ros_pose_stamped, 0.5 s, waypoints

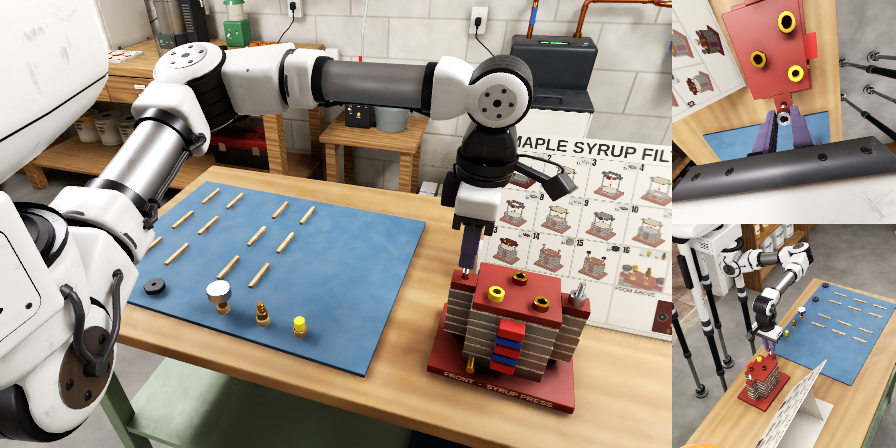R 630 -300 187, 1 0 -100, -100 0 -1, 19. Base. Camera 130 -317 567, 76 32 -57, 37 -93 -3
pose: {position: {x: 0.6300, y: -0.2995, z: 0.1869}, orientation: {x: -0.708, y: 0.706, z: -0.002, w: 0.005}}
gripper: {position: 0.0189}
base: {forward: 0.0000, left: 0.0000, turn_left: 0.000}

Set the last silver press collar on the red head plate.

pose: {position: {x: 0.6301, y: -0.2995, z: 0.1568}, orientation: {x: -0.708, y: 0.706, z: -0.002, w: 0.005}}
gripper: {position: 0.0086}
base: {forward: -0.0001, left: 0.0000, turn_left: 0.000}
